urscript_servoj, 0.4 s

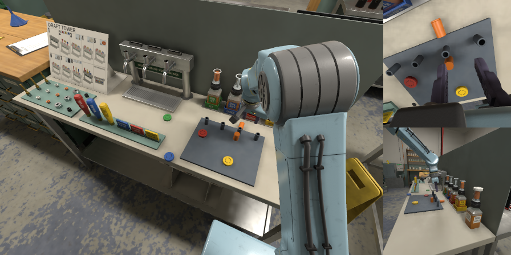R joints -43 34 -24 100 0 46 11, 555 224 945, 18 -2 -98, -13 -99 0, 37. Torso joints 489. Base. Camera 10 216 1472, 59 26 -77, 41 -91 0
servoj([-0.7491, 0.5954, -0.4154, 1.7475, 0.0054, 0.8074, 0.1833])
rq_move(123)
set_torso([0.489])
set_base([0.000, 0.000, 0.0000])

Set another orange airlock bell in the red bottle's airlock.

servoj([-0.8247, 0.6419, -0.4008, 1.8625, 0.0791, 0.6129, 0.2974])
set_base([0.000, 0.000, 0.0001])
